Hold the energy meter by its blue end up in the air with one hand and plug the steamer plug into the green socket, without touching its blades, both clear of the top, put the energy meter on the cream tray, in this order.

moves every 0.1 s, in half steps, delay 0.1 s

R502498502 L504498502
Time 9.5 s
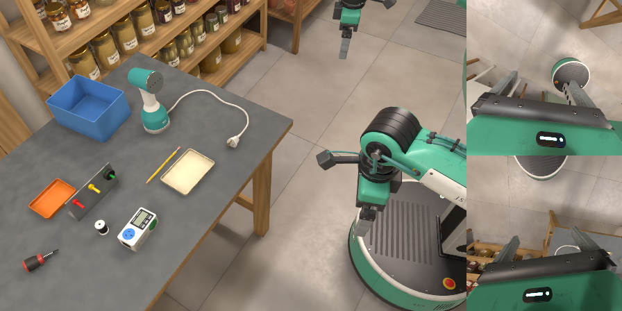C552 R572680486500600501475501403110e611644568 L556673348499600500524500597110e632631295

B501502499
B504508497
B509515494
B513522491
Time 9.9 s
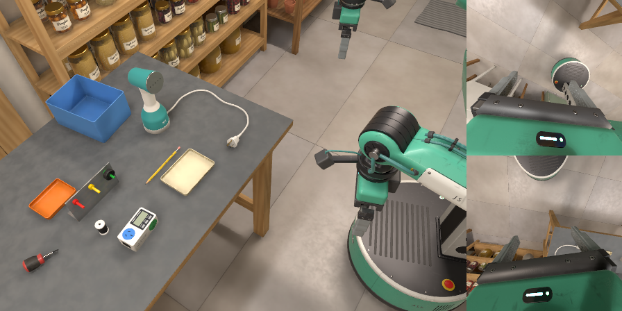C552 R571680486500600501475501403110e611644567 L554673348499600500525500597110e630631294

B517529488
B521536486
B525542484
B528547481
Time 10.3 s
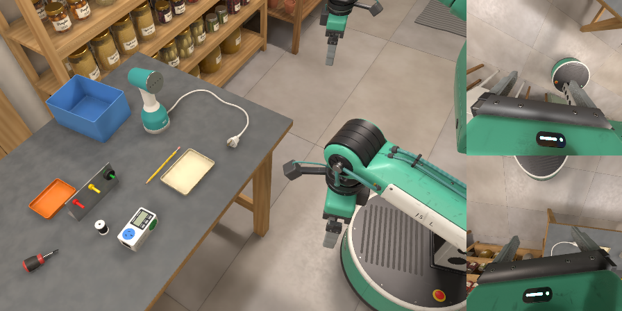C552 R561680479500600501471501404110e605644560 L538673341499600500529500596110e615631286

B530550479
B532554478
B533557477
L502498500 B534558477
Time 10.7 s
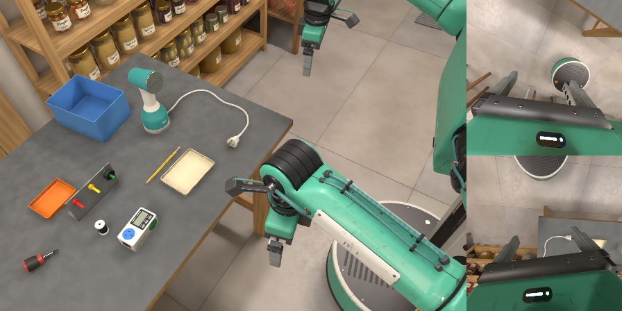C552 R544680468500600501465501406110e594644547 L513673332499600500535500594110e587631273

B535558477
B535558477
B534557477
B533555477
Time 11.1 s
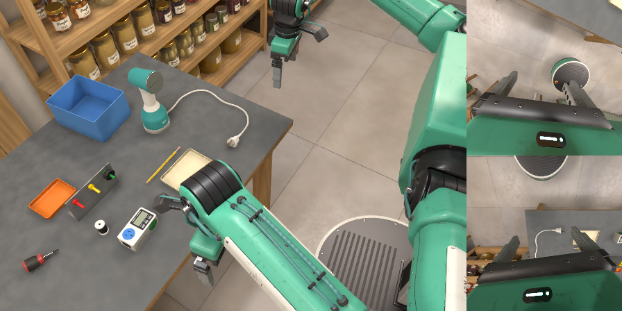C552 R524680457500600501458501409110e580644532 L483673324499600500542500591110e553631260

B531552479
R506498502 B528548481
B525543483
B522537485
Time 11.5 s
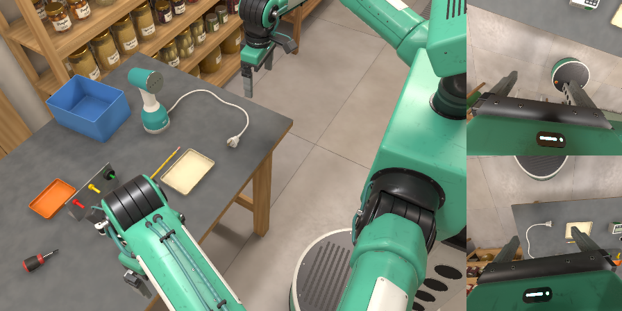C552 R507680449501600501452501412110e567644520 L457674319499600500547500588110e522631250

B518531487
B514524490
B510517493
B506510496
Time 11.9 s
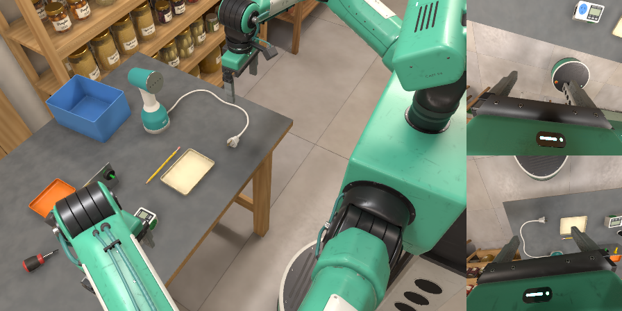C552 R497680445501600501449501414110e559644514 L443674317499600500551500586110e503631245

hold
hold
R500500506500510500460 L520510497504490504474
R493502508500522500460 L530526492510480505500
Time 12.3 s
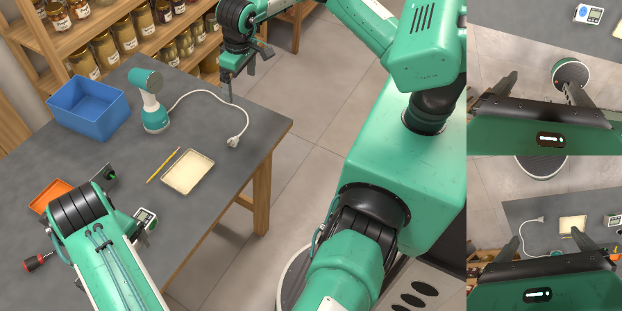C552 R496680445500600501448501415110e557644512 L442673317499600501550500587106e499631245

R490506507500530500460 L526534494514474505500e514572469
R491508509500534500473 L522534503514470503500e527524478
R493512514500536500500 L519530511512468499500
R495514514500536502500 L511528517512466497500
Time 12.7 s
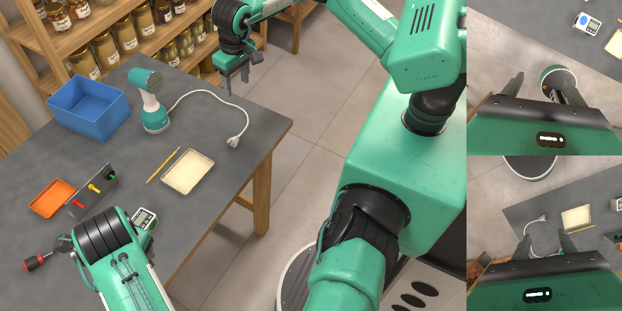C552 R494682447501600501429501430057e557644512 L447681317495599511531491595084e504644238

R495516512500536502500 L499528522510466497500e490526499
R493518508500536500500 L490526525510466497500e476538504
R492522506500534500500 L484526527512466495500e469542510
R495522508500534500500 L480524531512468493500e457564515
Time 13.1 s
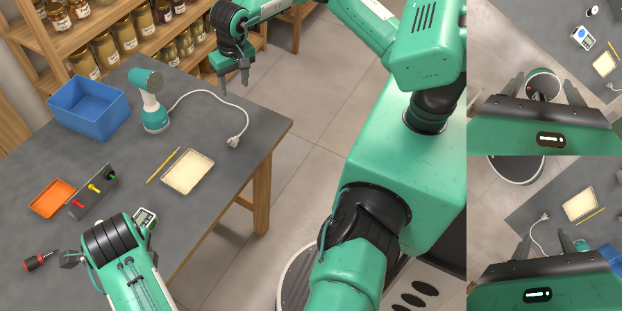C552 R492686449501600501412501452057e558645513 L445688322493598517504483598084e503647237

R497524510500536500500 L478524535510468493500e438624526
R495526510500536500500 L474526536509466491500e432654538
R495530508500536500500 L468528536509466489500e439630550
R497530508500536502500 L469526542509468489500
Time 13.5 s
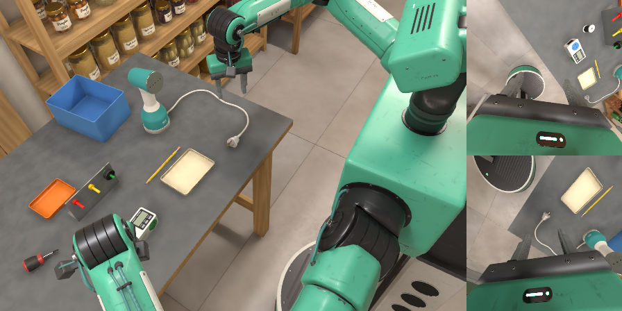C552 R490692451501600501402501478057e558647513 L439694330495597524477475594084e492669242

R497534508500534502500 L469526546509470489500
R499538508500534500500 L467526546507470488500
R496540506500536500500 L465530544507468486500
R495544508500536502500 L463534544509468485500
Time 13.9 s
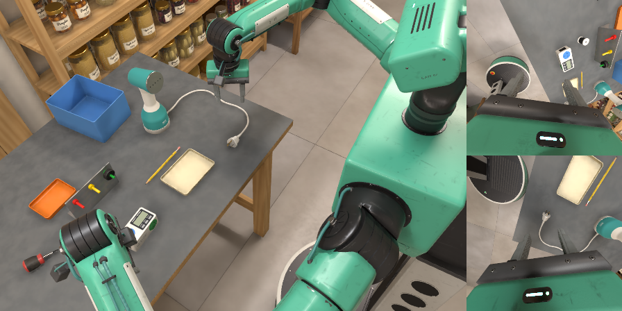C552 R489700453501600501400501505057e558650514 L431700340499595530453473584084e482687253

R496550506500534502500 L465536544507470486500
R498556506500534500500 L467536546507470484500
R498564506498536500500e496526500 L469540546507470482500
R496574506500536500500 L471544544507472482500
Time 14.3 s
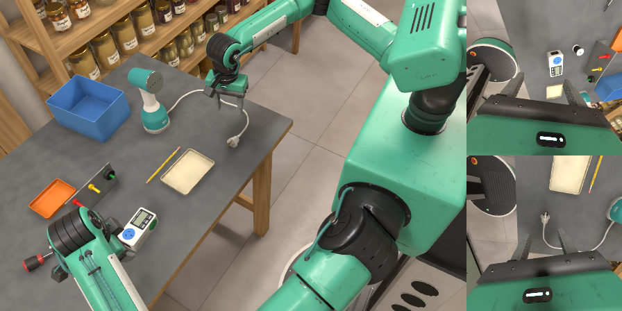C552 R487713454501600500405500532057e557655515 L422709349504593536431477568084e475696264

R498582506500530500500 L475548542507474480500
R500588502500522502500 L479554541505476478500
R500576502500512502500 L484560539504478476500
R502558502 L490564535504484476500
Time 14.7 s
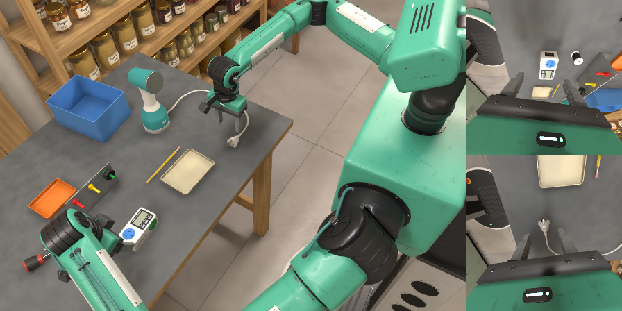C552 R486732455501600500414500551057e557663515 L416721359512590541416488553084e472704274

R502530502 L498560526503492478500
L503550520501496484500
L505528510501498492500
R504498500
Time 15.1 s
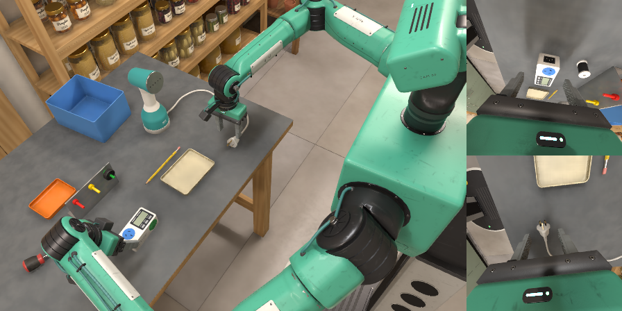C552 R486738455500600500414500552057e556668515 L415734364524587544412500547084e471711281

L504496500
hold
hold
hold
L502496500
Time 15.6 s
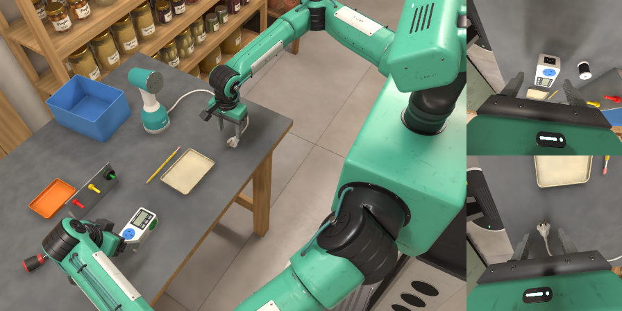C552 R486738455500600500414500551057e556668515 L415734364524586544412500547084e471711282

R504496502 L502494500
hold
L504496502
R502498500
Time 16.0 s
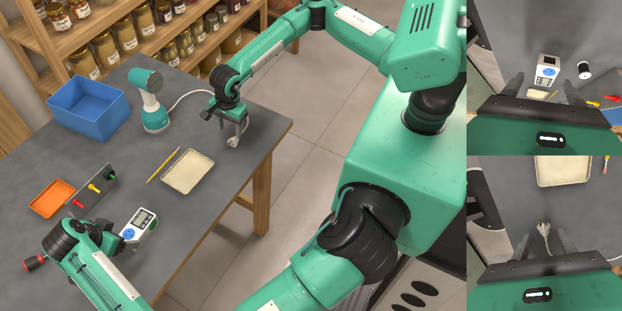C552 R486737455500600500414500551057e557668515 L415734364524587544412500547084e471711282

hold
R506502504500502500500 L504504504500502500500
R513510513498506500500 L505516512
R517524517498506502500 L505528520498502500500
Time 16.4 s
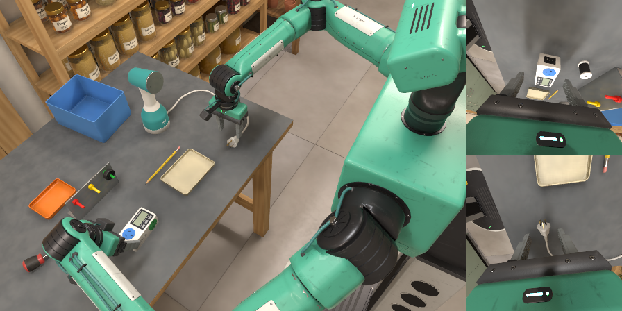C552 R487738456500600500415500553057e557668515 L415735365524586544412500548084e471711282

R515540513 L508536526
R510548507 L508538526500502502500
R506550506 L507540520
R506544502 L507536516
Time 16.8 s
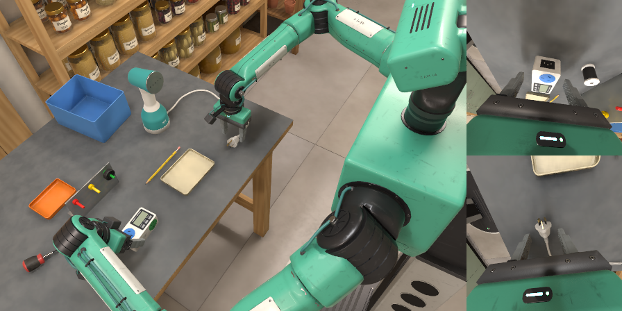C552 R489747458500600499416500554057e560672517 L416743370524587543413500549084e471715285

R504534500 L507530512
R502522500500502500500 L506518506
R502508502 L504506502
hold
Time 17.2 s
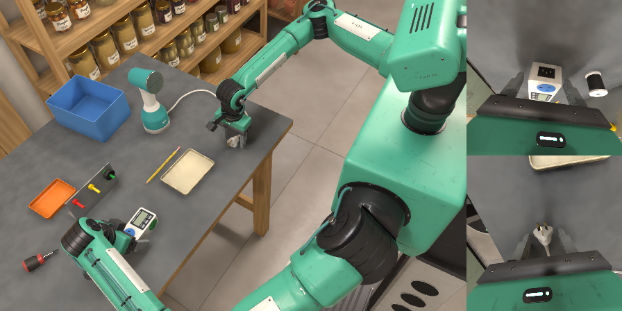C552 R489754459500600500416500555057e560677516 L417750372524587543413500549084e472718287

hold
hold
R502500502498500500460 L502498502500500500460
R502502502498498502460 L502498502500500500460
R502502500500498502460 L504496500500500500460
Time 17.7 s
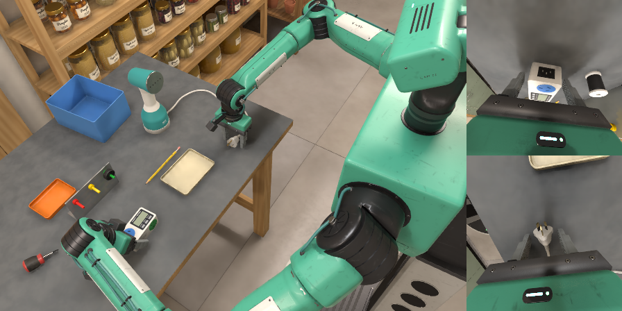C552 R489754459500600499416500555047e560677516 L417750372524587543413500549069e472718287

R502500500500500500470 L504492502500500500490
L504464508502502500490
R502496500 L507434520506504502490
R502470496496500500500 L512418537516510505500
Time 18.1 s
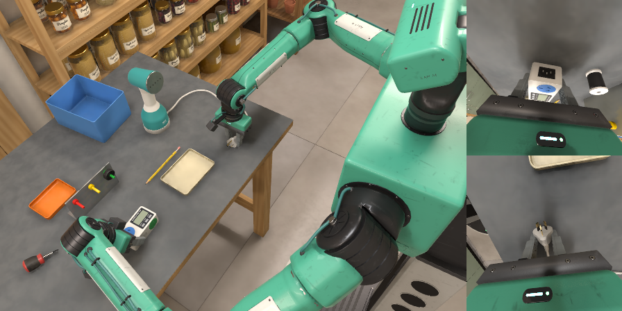C552 R489754459499600499416500554028e560677516 L417747373525587544413500550058e472717287

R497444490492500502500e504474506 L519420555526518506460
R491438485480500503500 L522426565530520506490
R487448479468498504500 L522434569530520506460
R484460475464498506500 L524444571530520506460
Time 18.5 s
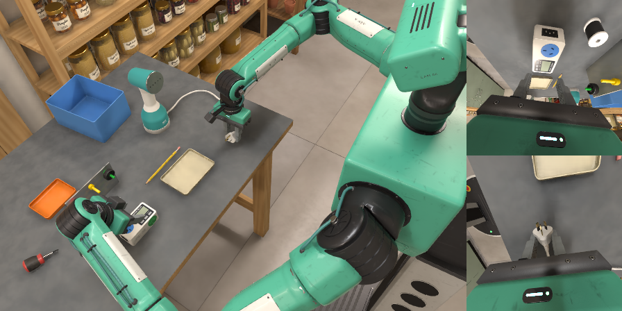C552 R488745457498600491416503554028e562673518 L420730384526579555419487558050e469716292

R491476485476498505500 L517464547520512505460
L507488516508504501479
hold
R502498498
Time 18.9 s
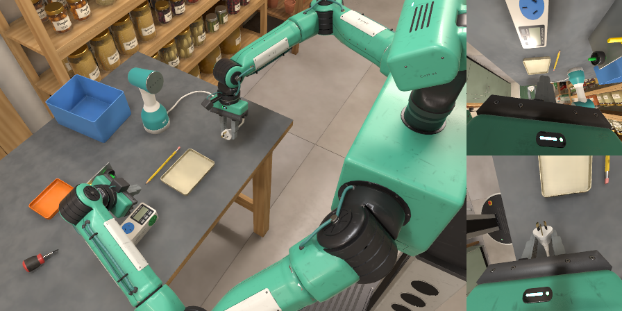C552 R486740453495596474415510552028e565676519 L423722394530572563426475563000e468718298

hold
L502498500500500500540
L495500486494498500540
L486504463486494499540
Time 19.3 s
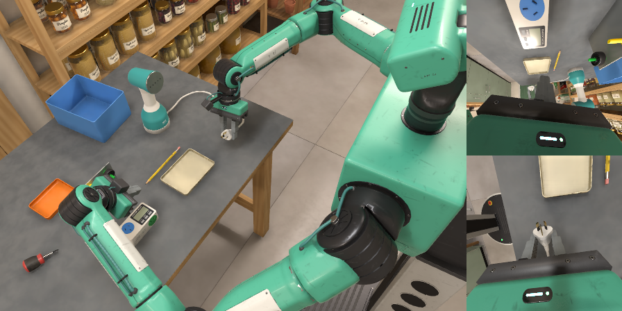C552 R486740453495596474415510552028e565676519 L423722394530571563426475563002e468718298

L477510445480490495540
L472520438474488496540
L474528440472486496522
L479536447474486496500
